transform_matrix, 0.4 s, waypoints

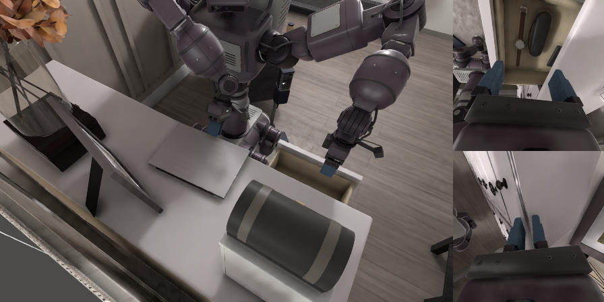R 453 164 1095, 57 5 -82, 82 7 57, 17. L 383 563 1122, 12 0 -99, 99 0 12, 83. Camera 941 524 1829, -49 -31 -82, -53 85 -1
right matrix: -0.088 0.815 0.572 0.453 0.996 0.072 0.051 0.164 0.000 0.574 -0.819 1.095; gripper: 0.017
left matrix: -0.001 0.993 0.121 0.383 1.000 0.000 0.002 0.563 0.002 0.121 -0.993 1.122; gripper: 0.083

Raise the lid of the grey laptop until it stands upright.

right matrix: -0.088 0.815 0.572 0.456 0.996 0.071 0.052 0.164 0.001 0.575 -0.818 1.091
left matrix: -0.001 0.993 0.121 0.383 1.000 0.000 0.002 0.562 0.002 0.121 -0.993 1.122
